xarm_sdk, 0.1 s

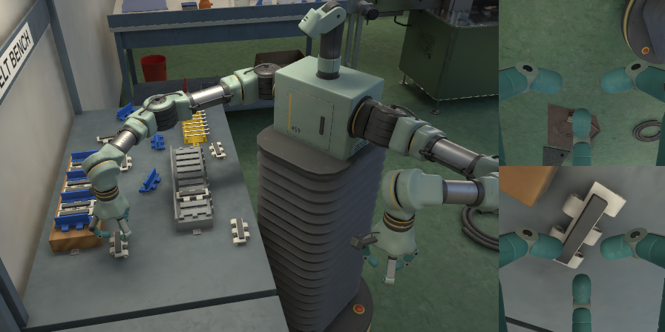R 651 -249 50, 0 0 -100, -85 52 0, 37, tips 0 -27 132, 23 13 132, -23 13 132. L 360 420 170, 0 0 -100, 0 -100 0, 38, tips 0 27 133, 23 -13 132, -23 -14 132. Base. Camera 1052 660 942, -59 -56 -58, -69 73 -1
right.set_servo_cartesian([651.0, -249.1, 49.6, 179.9, 0.1, -121.3])
right.set_gripper_position(220)
right.move_thumb(0.0, -27.0, 132.4)
right.move_index(22.7, 13.0, 132.1)
right.move_middle(-22.7, 12.9, 132.0)
left.set_servo_cartesian([360.2, 419.7, 170.3, -180.0, 0.1, 0.1])
left.set_gripper_position(225)
left.move_thumb(0.0, 26.9, 132.6)
left.move_index(23.2, -13.5, 132.4)
left.move_middle(-23.2, -13.5, 132.4)
base.move(0.0, 0.0, 0.0)

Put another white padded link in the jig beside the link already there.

right.set_servo_cartesian([650.5, -249.9, 44.4, 180.0, 0.1, -121.2])
right.set_gripper_position(211)
right.move_thumb(0.0, -25.0, 132.4)
right.move_index(21.7, 13.0, 132.0)
right.move_middle(-21.7, 12.9, 132.0)
left.set_servo_cartesian([360.3, 419.9, 170.1, -180.0, 0.1, 0.1])
left.set_gripper_position(228)
left.move_thumb(0.0, 26.7, 132.8)
left.move_index(23.3, -13.9, 132.5)
left.move_middle(-23.3, -13.9, 132.5)
base.move(0.0, 0.1, 0.0)
